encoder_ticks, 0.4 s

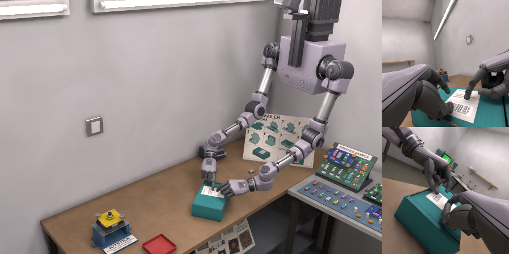R joints 23 -11 53 39 -49 -71, 565 -25 63, 15 20 -97, 57 78 25, 0, tips 32 78 95, 26 107 123, 5 40 64, -11 38 59, -27 36 54. L joints 10 -2 62 100 -22 -78, 580 84 89, 51 -54 -67, -83 -8 -55, 8, tips 15 -31 124, 22 -64 125, 5 -44 74, -11 -40 66, -27 -38 59. Torso joints 725. Base. Camera 1508 1339 1119, -47 -79 -40, -86 50 2
2313,1917,2652,2489,1496,1236,0,32,78,95,26,107,123,5,40,64,-11,38,59,-27,36,54,2164,2027,2755,3190,1797,1162,8,15,-31,124,22,-64,125,5,-44,74,-11,-40,66,-27,-38,59,725,0,0,2048

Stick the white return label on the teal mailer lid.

2281,1918,2742,2452,1441,1280,0,32,78,95,26,110,121,5,40,64,-12,37,60,-27,36,54,2144,2016,2795,3115,1806,1225,33,4,-6,125,22,-64,125,5,-44,74,-12,-40,65,-27,-38,59,725,0,0,2048
